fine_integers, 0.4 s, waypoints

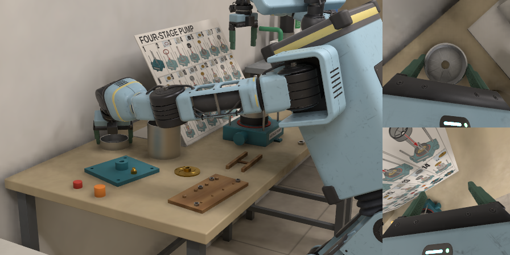R 554 -476 262, -1 0 -100, -35 -94 0, 101. L 729 134 23, 30 -43 -85, -82 -57 0, 94. Base. Camera -400 1586 638, 48 -83 -30, -87 -50 0
55368,-47578,26205,30896,-5521,-109,10148,72934,13387,2253,24805,-13023,6996,9447,0,0,0

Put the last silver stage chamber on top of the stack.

55378,-47590,26190,30891,-5521,-113,10148,72950,13346,5968,24774,-13069,6992,8455,5,80,7
